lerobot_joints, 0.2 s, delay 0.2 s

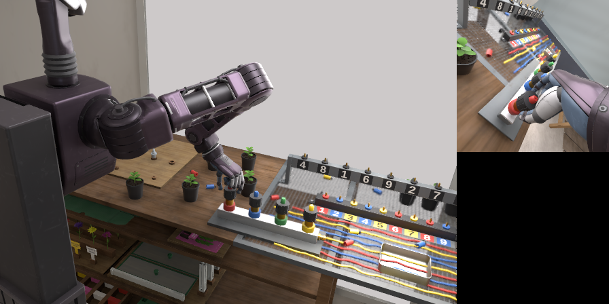R joints 106 28 -141 117 71 -81 165, 431 -200 116, 0 0 -100, 29 -96 0, 29, tips 13 11 105, 13 68 105, 5 37 62, -8 34 56, -18 33 50. Torso joints 761. Base. Camera -470 -746 773, 76 47 -45, 55 -84 5
{"j1.pos": 106.4, "j2.pos": 27.8, "j3.pos": -141.2, "j4.pos": 117.2, "j5.pos": 70.6, "j6.pos": -80.5, "j7.pos": 164.8, "grip.pos": 36, "thumb_x.pos": 12.8, "thumb_y.pos": 10.7, "thumb_z.pos": 104.8, "index_x.pos": 12.5, "index_y.pos": 67.7, "index_z.pos": 105.2, "middle_x.pos": 5.3, "middle_y.pos": 36.7, "middle_z.pos": 62.2, "ring_x.pos": -8.0, "ring_y.pos": 33.5, "ring_z.pos": 55.7, "little_x.pos": -17.6, "little_y.pos": 32.7, "little_z.pos": 50.0, "t1.pos": 761.5, "forward.pos": 0.0, "left.pos": 0.0, "turn_left.pos": 0.0}

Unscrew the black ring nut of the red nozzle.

{"j1.pos": 106.7, "j2.pos": 26.5, "j3.pos": -141.2, "j4.pos": 115.5, "j5.pos": 74.5, "j6.pos": -80.5, "j7.pos": 167.0, "grip.pos": 36, "thumb_x.pos": 12.7, "thumb_y.pos": 10.8, "thumb_z.pos": 104.9, "index_x.pos": 12.6, "index_y.pos": 67.0, "index_z.pos": 105.3, "middle_x.pos": 5.4, "middle_y.pos": 36.8, "middle_z.pos": 62.0, "ring_x.pos": -8.1, "ring_y.pos": 33.6, "ring_z.pos": 55.0, "little_x.pos": -17.9, "little_y.pos": 33.2, "little_z.pos": 49.4, "t1.pos": 761.4, "forward.pos": 0.0, "left.pos": 0.0, "turn_left.pos": 0.0}
